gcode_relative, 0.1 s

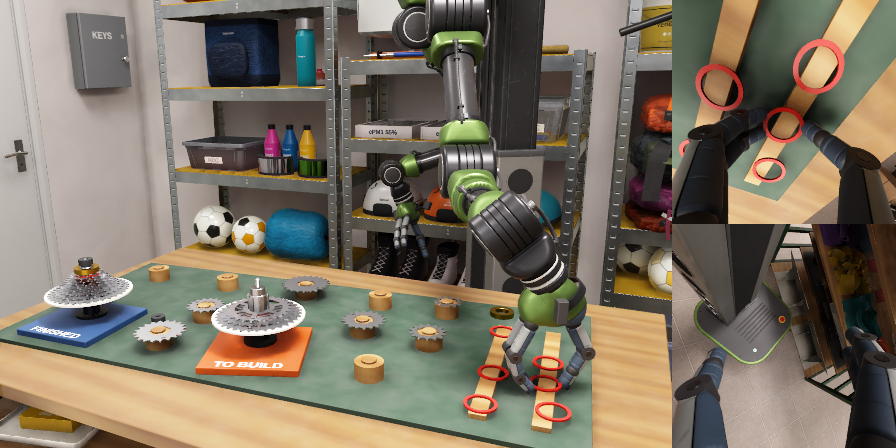R 91 -142 844, -4 56 -82, 63 65 42, 126, tips 0 -75 146, 12 74 147, -12 74 147. L 85 793 925, 1 0 -100, -100 7 -1, 37, tips 0 28 145, 12 -26 146, -12 -27 146. Base. Camera 427 1541 1352, -6 -97 -24, -100 7 -2

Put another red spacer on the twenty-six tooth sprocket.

T2 G91 G1 X6.6 Y2.9 Z18.1 A1.0 B-0.7 C0.8 S22.2
